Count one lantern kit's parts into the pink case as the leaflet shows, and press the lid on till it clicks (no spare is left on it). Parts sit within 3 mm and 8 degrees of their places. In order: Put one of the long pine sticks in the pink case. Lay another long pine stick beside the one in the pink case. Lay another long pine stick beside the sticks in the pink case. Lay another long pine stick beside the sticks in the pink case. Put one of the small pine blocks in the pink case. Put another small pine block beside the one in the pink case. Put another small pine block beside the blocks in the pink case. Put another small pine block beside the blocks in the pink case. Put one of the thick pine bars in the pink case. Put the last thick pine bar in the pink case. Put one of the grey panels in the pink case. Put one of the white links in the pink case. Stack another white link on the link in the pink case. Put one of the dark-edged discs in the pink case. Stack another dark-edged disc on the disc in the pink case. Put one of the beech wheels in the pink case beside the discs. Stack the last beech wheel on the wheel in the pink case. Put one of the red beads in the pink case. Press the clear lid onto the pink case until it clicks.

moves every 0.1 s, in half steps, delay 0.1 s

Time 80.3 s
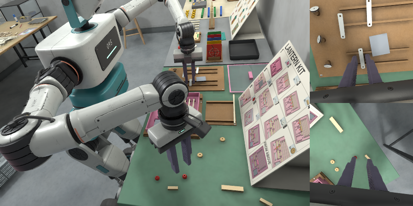C539 R504637341500600500417500444030e433574318 L523662480500600500599500487022e501566546

L500500500500500500486
hold
hold
hold
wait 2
L500490500
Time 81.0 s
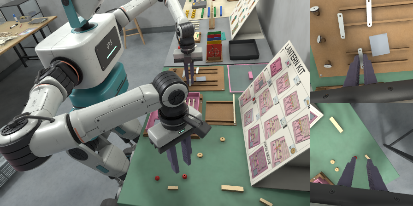C539 R504637341500600500417500444030e433574318 L523662480500600500599500487010e501566546

L500474498e494482499
L489462486
L473456465
L458464443500502500500
L447480429
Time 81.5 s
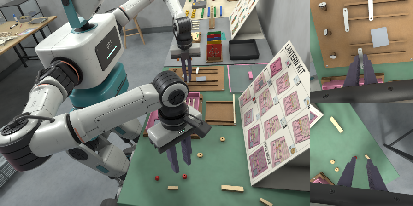C539 R504636341500600500417500444030e433574318 L518653473500600500599500487010e501560542

L440494424500504500500
L440500422e519480421
L439500420500502502500
L439500420500502502500
L440500422498504500500
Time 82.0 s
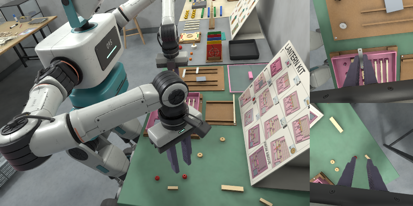C539 R504637341500600500417500444030e433574318 L501652451500600501599500484010e506555520

L440500422498504500500
L442502422
L444506425498502500500e493498414
L453512440e490500429
L470516459498502500500
